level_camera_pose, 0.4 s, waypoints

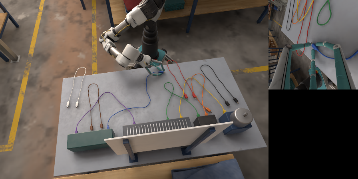R 134 1017 709, 70 71 -3, -71 70 2, 22, tips 0 -17 200, 15 9 199, -15 9 199. Base. Camera 1039, -5 87 49, 100 6 0
R534754427570571497429570502022t500500500i500500500m500500500 B500500500

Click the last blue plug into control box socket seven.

R534756427570571497429570503000t500506500i495497500m506496499
